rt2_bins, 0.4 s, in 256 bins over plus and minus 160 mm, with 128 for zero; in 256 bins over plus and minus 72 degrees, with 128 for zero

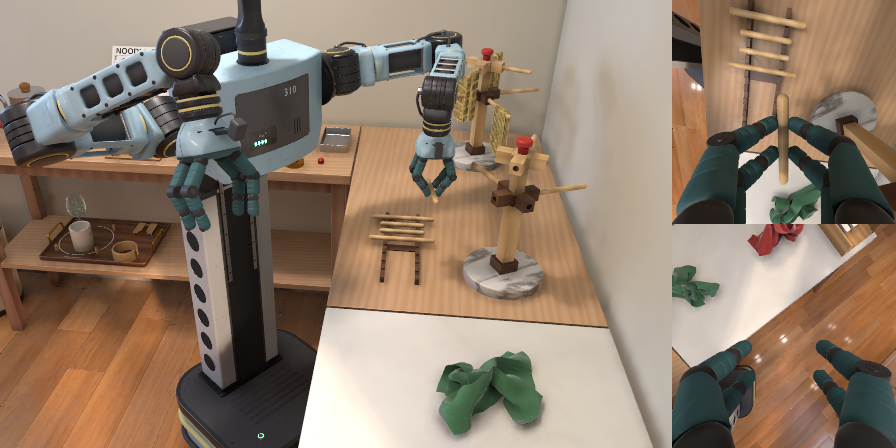R 452 -372 431, 37 -13 -92, 1 -99 14, 66, tips 19 -41 131, 19 41 131, -19 41 131, -19 -41 131. L 361 243 205, 1 1 -100, 67 75 1, 8, tips 18 11 130, 19 -13 131, -19 -12 131, -19 12 131. Base. Camera 1120 -798 897, -61 59 -53, 70 72 0

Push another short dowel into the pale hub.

0 128 128 128 128 128 128 104 128 128 128 128 128 128 128 128 128 128 128 128 145 146 184 128 128 198 255 128 128 128 128 128 128 128 128 128 128 128 128 128 128 128
